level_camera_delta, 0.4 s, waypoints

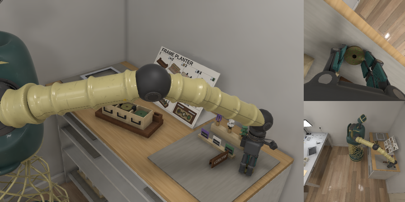R 435 884 944, -1 100 0, -49 0 -87, 53. Base. Camera 915, 2 53 85, 100 -4 0

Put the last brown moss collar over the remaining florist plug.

R486458509500500500491 B500500500
